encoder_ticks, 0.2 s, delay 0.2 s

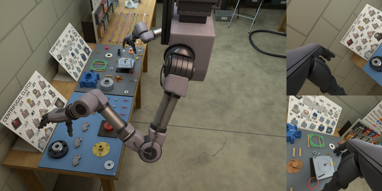R joints -30 57 128 10 -73 79, 363 -469 237, 0 0 -100, 77 -64 0, 71, tips 15 -12 123, 26 104 124, 5 44 75, -11 39 70, -27 37 63. L joints 12 34 126 25 -82 1, 523 386 388, 26 20 -94, -95 24 -21, 96, tips 15 12 123, 26 -105 124, 5 -106 125, -16 -106 122, -40 -102 103. Torso joints 718. Base. Camera 83 973 1213, 9 -71 -70, -99 -13 0
1701,2698,3501,2167,1216,2942,71,15,-12,123,26,104,124,5,44,75,-11,39,70,-27,37,63,2180,2438,3483,2334,1114,2064,96,15,12,123,26,-105,124,5,-106,125,-16,-106,122,-40,-102,103,718,0,0,2048

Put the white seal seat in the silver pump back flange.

1745,2564,3487,2124,1218,2785,56,15,-3,124,25,90,126,5,44,75,-11,40,66,-27,37,60,2179,2439,3483,2335,1114,2064,96,15,12,123,26,-105,124,5,-106,125,-16,-106,122,-40,-102,103,718,0,0,2048
